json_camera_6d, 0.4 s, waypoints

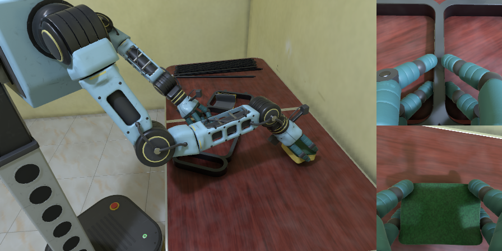R 356 60 794, 70 45 56, 28 54 -79, 59, tips 19 -36 131, 19 40 131, -19 47 131, -19 -45 131. L 71 1 950, 71 69 15, -39 56 -73, 4, tips 19 10 131, 19 -10 131, -19 -12 132, -19 12 132. Camera 1288, -7 -81 -58
{"right": {"position": [0.356, 0.060, 0.794], "rotation": [0.652, -0.715, -0.252, 0.285, 0.540, -0.792], "gripper": 0.059, "thumb": [0.019, -0.036, 0.131], "index": [0.019, 0.040, 0.131], "middle": [-0.019, 0.047, 0.131], "ring": [-0.019, -0.045, 0.131]}, "left": {"position": [0.071, 0.001, 0.950], "rotation": [0.589, -0.462, -0.663, -0.387, 0.559, -0.733], "gripper": 0.004, "thumb": [0.019, 0.010, 0.131], "index": [0.019, -0.010, 0.131], "middle": [-0.019, -0.012, 0.132], "ring": [-0.019, 0.012, 0.132]}}

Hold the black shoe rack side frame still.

{"right": {"position": [0.347, 0.057, 0.809], "rotation": [0.652, -0.715, -0.253, 0.284, 0.540, -0.792], "gripper": 0.058, "thumb": [0.019, -0.035, 0.130], "index": [0.019, 0.039, 0.131], "middle": [-0.019, 0.041, 0.131], "ring": [-0.019, -0.039, 0.131]}, "left": {"position": [0.071, 0.001, 0.950], "rotation": [0.589, -0.462, -0.663, -0.387, 0.559, -0.733], "gripper": 0.004, "thumb": [0.019, 0.009, 0.131], "index": [0.019, -0.010, 0.131], "middle": [-0.019, 0.013, 0.119], "ring": [-0.019, -0.014, 0.118]}}
